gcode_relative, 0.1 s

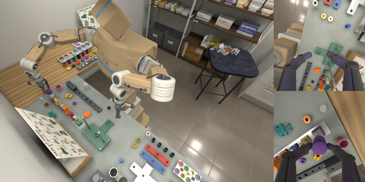R 463 -432 130, -1 0 -100, -60 -80 1, 32, tips 0 -24 146, 0 24 147. L 286 244 301, 1 0 -100, 93 36 1, 37, tips 0 27 146, 0 -27 147. Base. Camera 565 556 1081, -49 -35 -80, -62 78 4

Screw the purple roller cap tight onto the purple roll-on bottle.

T1 G91 G1 X0.0 Y0.0 Z0.0 A0.0 B0.0 C0.0 S17.0
T2 G91 G1 X0.0 Y0.0 Z0.0 A0.0 B0.0 C0.0 S37.4
